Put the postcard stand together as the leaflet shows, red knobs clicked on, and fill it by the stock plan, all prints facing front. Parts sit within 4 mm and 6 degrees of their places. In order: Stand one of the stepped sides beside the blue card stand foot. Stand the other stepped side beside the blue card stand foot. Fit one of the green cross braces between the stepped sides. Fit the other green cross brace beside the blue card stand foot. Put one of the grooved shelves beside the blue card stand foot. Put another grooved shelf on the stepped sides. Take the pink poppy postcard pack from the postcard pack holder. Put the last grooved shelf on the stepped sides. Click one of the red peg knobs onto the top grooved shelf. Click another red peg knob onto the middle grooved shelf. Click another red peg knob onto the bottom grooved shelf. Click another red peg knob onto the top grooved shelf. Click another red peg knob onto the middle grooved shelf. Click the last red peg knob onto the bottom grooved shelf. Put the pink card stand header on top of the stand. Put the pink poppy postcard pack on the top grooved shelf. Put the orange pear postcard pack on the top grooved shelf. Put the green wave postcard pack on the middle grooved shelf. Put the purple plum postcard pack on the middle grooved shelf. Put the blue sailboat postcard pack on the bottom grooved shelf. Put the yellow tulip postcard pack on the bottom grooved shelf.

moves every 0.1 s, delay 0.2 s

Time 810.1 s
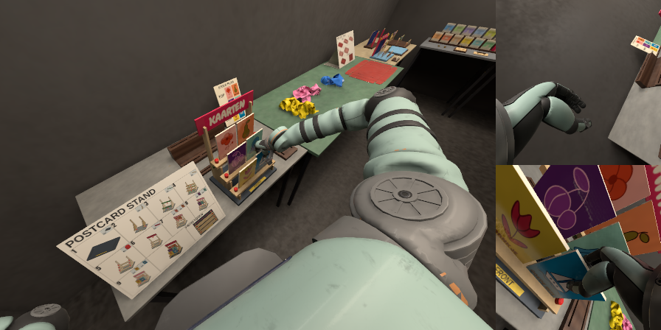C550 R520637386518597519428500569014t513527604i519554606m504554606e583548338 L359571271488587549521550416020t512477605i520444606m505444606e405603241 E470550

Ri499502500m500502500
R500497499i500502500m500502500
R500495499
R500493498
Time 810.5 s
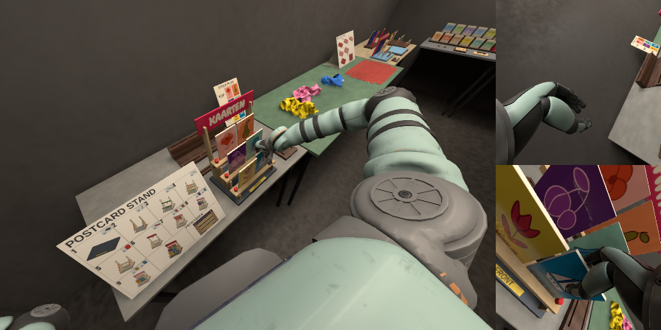C550 R520637386518597519428500569022t512522604i518556606m504556606e583548338 L359571271488587549521550416020t512477605i520444606m505444606e405603241 E470550

R500491498
R499488498
R499486497
R499485497
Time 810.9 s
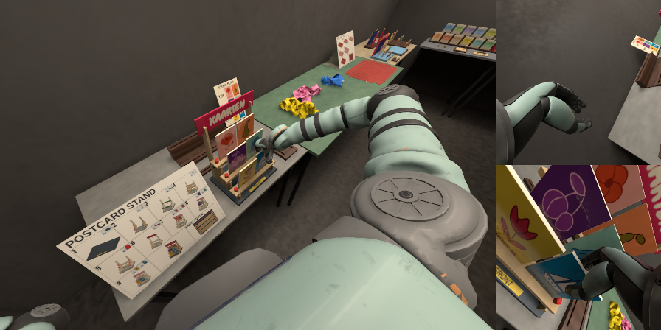C550 R520634385518597519428500569023t512521604i518557606m504557606e584546338 L359571271488587549521550416020t512477605i520444606m505444606e405603241 E470550

R499484498
R498483497
R498482497
R499483497
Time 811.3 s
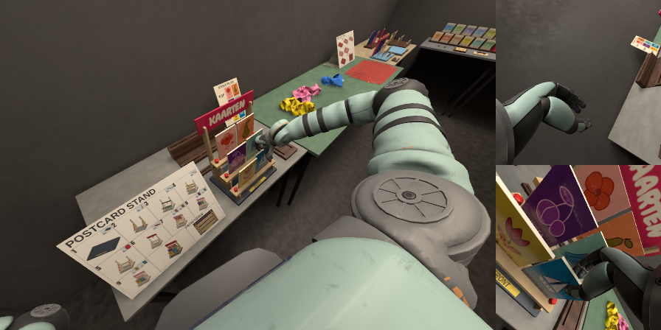C550 R519627385518597519428500569024t512521604i518557606m504557606e585542337 L359571271488587549521550416020t512477605i520444606m505444606e405603241 E470550

R499485497
R499491498
R500496499
hold
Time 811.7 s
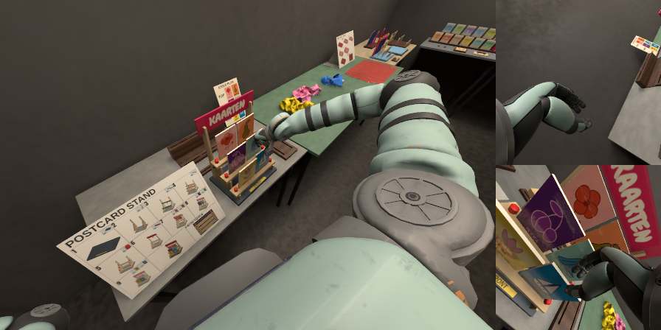C550 R518621384518597519428500569024t512521604i518557606m504557606e586539336 L359571271488587549521550416020t512477605i520444606m505444606e405603241 E470550

hold
R497486494499500503500
R492476486497500507500
R484480473495500509500
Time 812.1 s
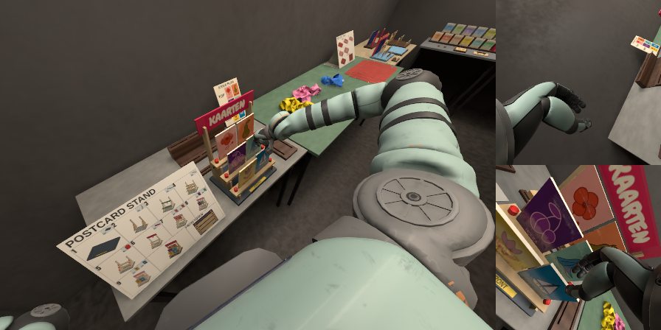C550 R518619383516597518428499569024t512521604i518557606m504557606e587538335 L359571271488587549521550416020t512477605i520444606m505444606e405603241 E470550

R477490463495500509500
R475502462495499510500e496506503
R477513465494499510500e494513505
R485519477495500508500
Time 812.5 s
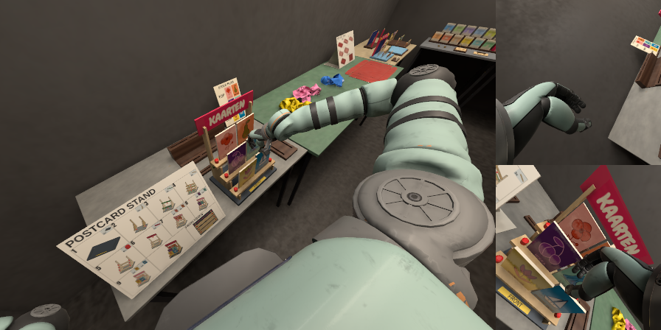C550 R508615369502599511428494569024t512521604i518557606m504557606e588537335 L358571271488586549521550416020t512477605i520444606m505444606e405603242 E470550

R493520489497500506500
R498511496
R500502498
hold
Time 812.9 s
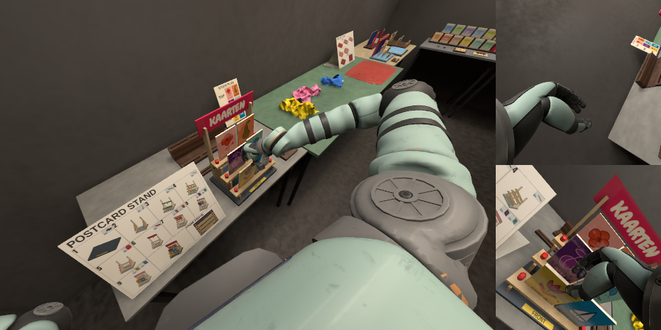C550 R503623363493600506429491569024t512521604i518557606m504557606e587545336 L358572271488587549521550416020t512477605i520444606m505444606e406603242 E470550

hold
hold
hold
R500509500t501503500i502497499m502497499
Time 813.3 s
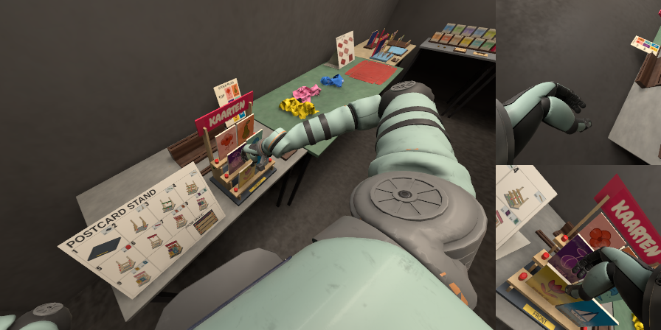C550 R503623363493600506428491569024t512521604i518557606m504557606e587545336 L358572271488587549521550416020t512477605i520444606m505444606e406603242 E470550

R499520501t501505499m502498499
R499523501t501502500i501498500m501498500
R499522501t501503500i500499500m500499500
R499520500t501506499i500498499m500497499
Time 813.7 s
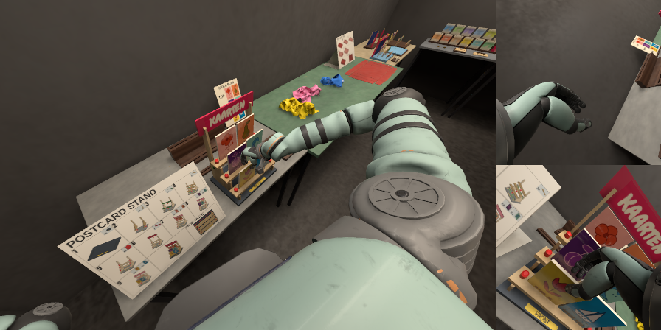C550 R503630363493600506428491569018t512525604i520555605m505555605e585550337 L358572271488587549521550416020t512477605i520444606m505444606e406603242 E470550

R499517500t501500500i500499500m500499500
R498509501500500499500t500498500
R498501501498500498500i500501501m500501501
R497498501498500497500
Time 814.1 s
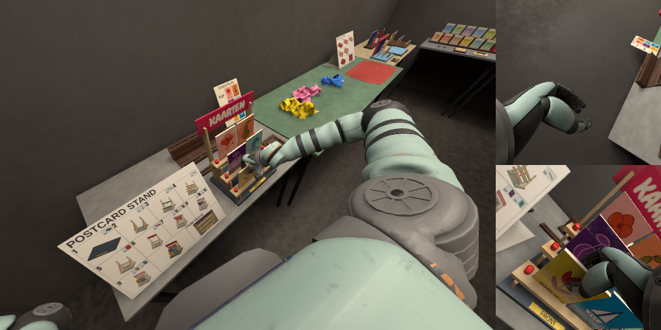C550 R502638364494600506428491569015t513526604i520554605m505554605e583556337 L358572271488587549521550416020t512477605i520444606m505444606e406603242 E470550

R498498502498500497500
R498498502498500498500
R498498501498500498500
R499499500498500498500
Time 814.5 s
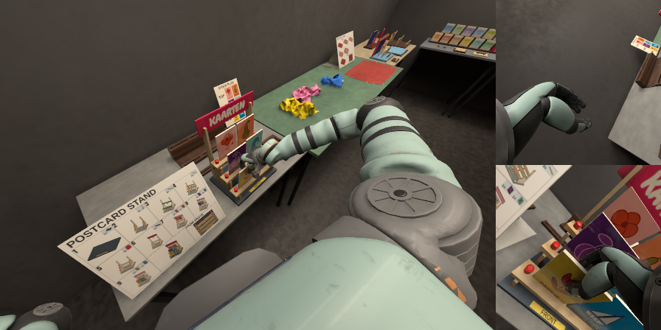C550 R501638365497600502428497569018t513524604i520555606m505555605e580554339 L358572271488587549521550416020t512477605i520444606m505444606e406603242 E470550

R499498500
R500498500499500499500
hold
hold
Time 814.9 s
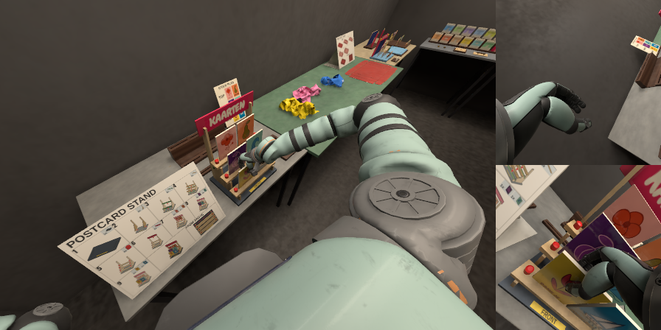C550 R500638365500600500428500569018t513524604i520555606m505555605e578553340 L358572271488587549521550416020t512477605i520444606m505444606e406603242 E470550

hold
Rt500504501i500494500m500495500
hold
Ri500494500m500494500
Rt500506500i500494500m500494500
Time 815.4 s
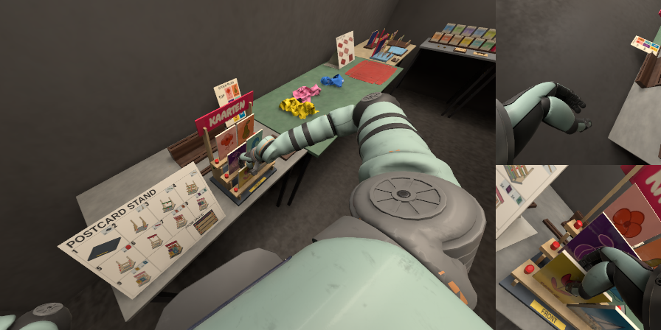C550 R500638365500600500428500569012t513526605i520551606m505551606e578553340 L358572271488587549521550416020t512477605i520444606m505444606e406603242 E470550

Rt500506500i500494500m500494500
Rt500506500i500494500m500494500
Rt500503499i500497499m500498499
R500499499t500504498
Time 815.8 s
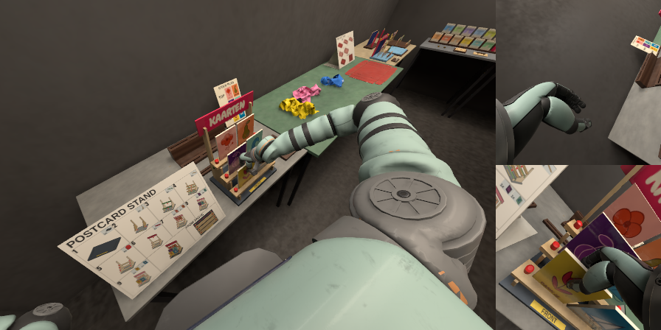C550 R500638365500600500428500569003t513530606i520546606m505546606e578552340 L358572271488587549521550416020t512477605i520444606m505444606e406603242 E470550

hold
R500499500
R500498500
R500498499
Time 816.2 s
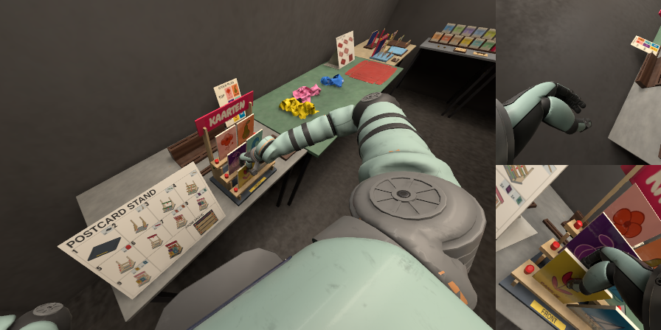C550 R500638366500600500428500569003t513530605i521545606m505546606e578553340 L358572271488587549521550416020t512477605i520444606m505444606e406603242 E470550

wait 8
Rt501499500i500501500m500501500
hold
hold
Rt501499500i500501500m500501500
Rt500499500
Ri500501500
Rt499499500i500501500m500501500
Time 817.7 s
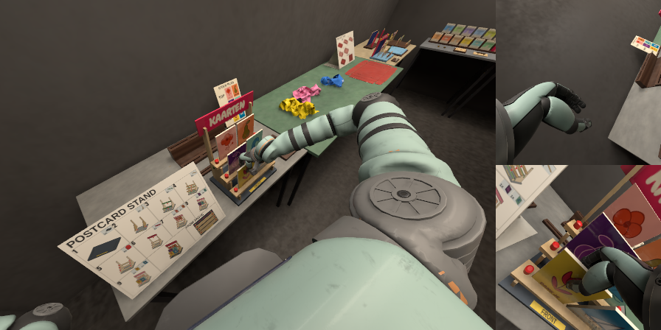C550 R500638366500600500428500569006t514528605i521547606m506547606e578553340 L358572271488587549521550416020t512477605i520444606m505444606e406603242 E470550

hold
Ri500501500
Rt500499500m500501500
Ri500501500
Rt500499500
Rt499496500i499502500m499502500
Ri499502500m499502500
Rt499496500i499502500m499502500
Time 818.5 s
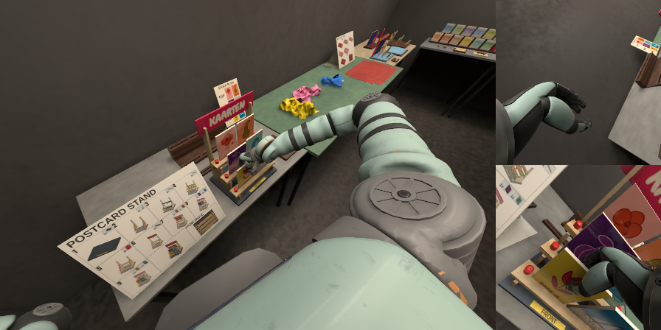C550 R500638366500600500428500569011t513526605i521549606m505549606e578553340 L358572271488587549521550416020t512477605i520444606m505444606e406603242 E470550

Rt499496500i499502500m499502500
Ri499502500m499502500
Rt500498500i499502500m499502500
Ri499502500m500502500
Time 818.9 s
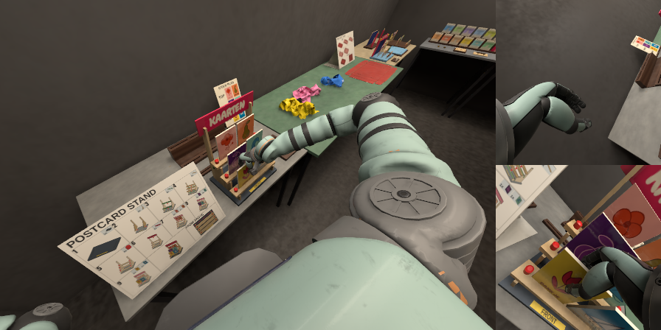C550 R500638366500600500428500569018t512521605i519552606m504552606e578553340 L358572271488587549521550416020t512477605i520444606m505444606e406603242 E470550

Ri499502500m500502500
Ri499502500m500502500
Ri499502500m500502500
R500499500i500502500m500502500
R499498500i500502500m500502500
R500497499i500502500m500502500
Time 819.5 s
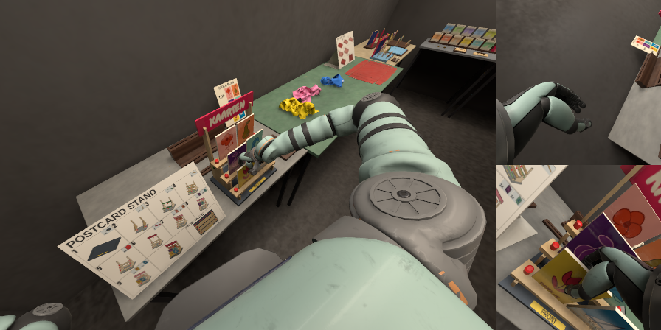C550 R500638366500600500428500569022t512521605i517555606m504555606e578553340 L358572271488587549521550416020t512477605i520444606m505444606e406603242 E470550

R500495499i500502500
R500492499i500502500
R501491499t500501500e500492501
R501489499e500490501
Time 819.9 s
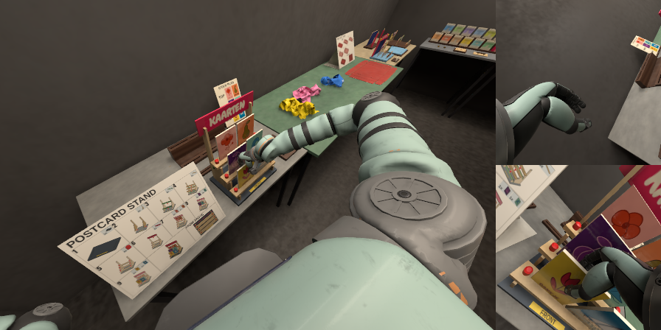C550 R500636366500600500428500569024t512520605i518557606m504557606e578551340 L358572271488587549521550416020t512477605i520444606m505444606e406603242 E470550

R500486499
R500484499
R501483499
R501482499
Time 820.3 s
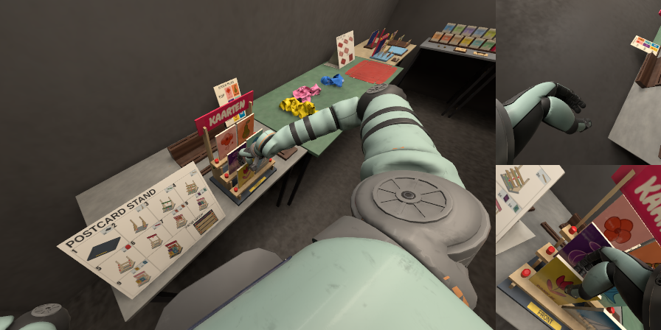C550 R500631366500600500428500569024t512521605i518558606m504557606e579547340 L359571271488587549521550416020t512477605i520444606m505444606e406603241 E470550

R500482499
R500483499
R500485499
R500490500
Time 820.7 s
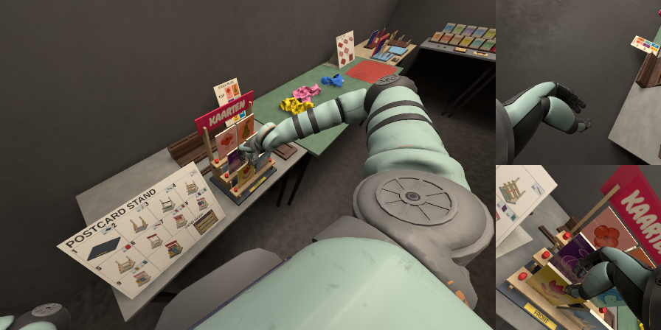C550 R500623366500600500428500569024t512521605i518558606m504557606e580542339 L358571271488587549521550416020t512477605i520444606m505444606e406603242 E470550

hold
hold
hold
R505487502504500499500
R512477506507500497500
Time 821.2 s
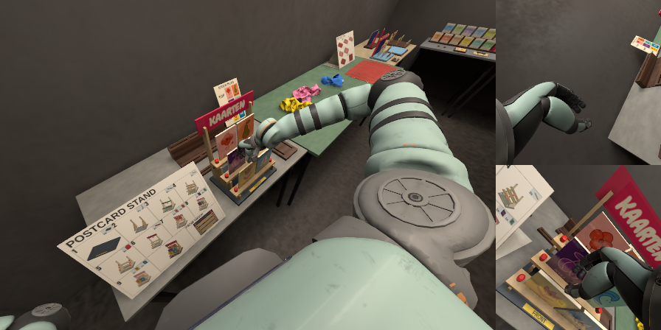C550 R500621366500600500428500569024t512521605i518558606m504557606e581540339 L359571271488587549521550416020t512477605i520444606m505444606e406603242 E470550

R524481514509500496500
R534491520510500496500
R536503523510501495500
R532514522510501495500e509505495
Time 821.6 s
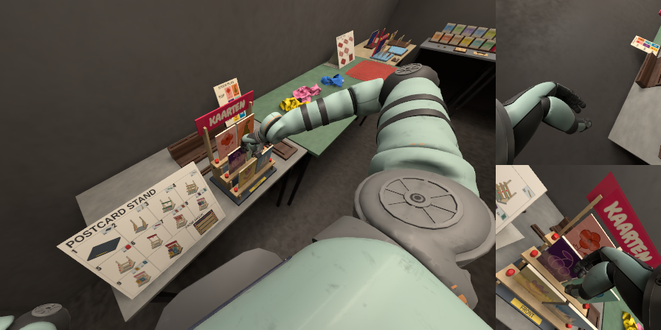C550 R508615371504599511428496569024t512521605i518558606m504557606e588536335 L359571271488587549521550416020t512477605i520444606m505444606e406603242 E470550

R521518515508500496500
R510517508505500498500
R504510503503500499500
hold
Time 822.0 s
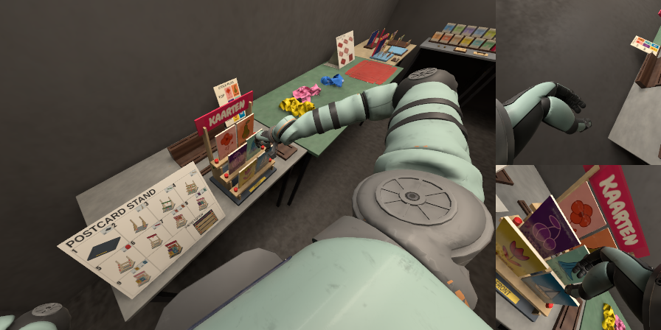C550 R519621380511597523428491569024t512521605i518558606m504557606e590540334 L358571271488587549521550416020t512477605i520444606m505444606e405603242 E470550

hold
hold
R500499498
hold
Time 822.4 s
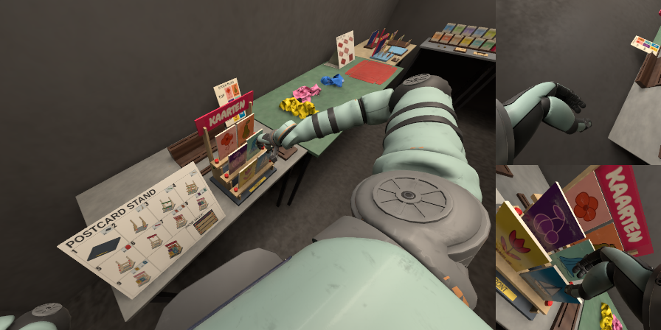C550 R520623380511596525428491568024t512521605i518558606m504557606e590540334 L359571271488587549521550416020t512477605i520444606m505444606e406603242 E470550

hold
R501498499503500503500
R503498499506500506500
R504498499507500507500
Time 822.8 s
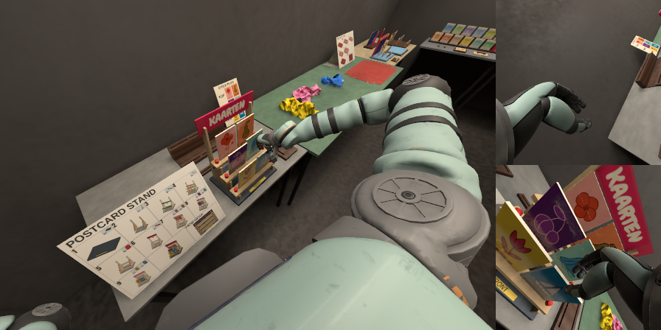C550 R520623380510596527428488568024t512521605i518558606m504557606e591541333 L358571271488587549521550416020t512477605i520444606m505444606e406603242 E470550

R505499499507500508500
R504499499508500508500
R504499499508500508500
R504499499508500508500
